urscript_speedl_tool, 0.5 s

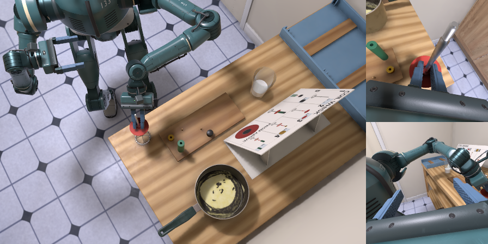R -354 1032 625, 94 14 30, 31 -10 -94, 110. L -148 1175 405, 0 70 -71, -100 1 1, 17. Base. Camera 1331, 1 94 33, 100 -1 0

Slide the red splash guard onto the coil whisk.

speedl(in_tool([0.000, 0.000, 0.000, 0.00, 0.00, 0.00]), a=5) # right
rq_move(0) # right
speedl(in_tool([-0.006, 0.001, 0.007, 0.00, 0.01, -0.01]), a=5) # left
rq_move(255) # left
set_base([0.000, 0.000, 0.000])
